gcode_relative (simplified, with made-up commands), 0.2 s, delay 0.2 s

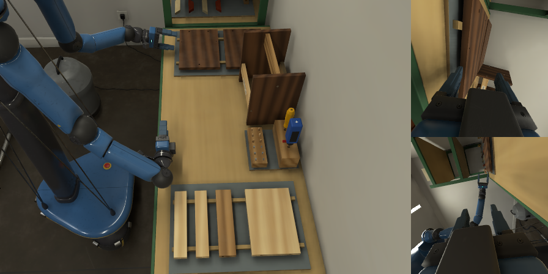R 490 -147 130, 0 100 0, 0 0 -100, 50. L 517 442 80, 97 -1 -22, 22 -1 97, 75. Base. Camera 614 -1041 1278, 3 59 -80, 100 -4 0

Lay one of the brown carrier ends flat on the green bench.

T2 G91 G1 X8.5 Y0.0 Z-10.0
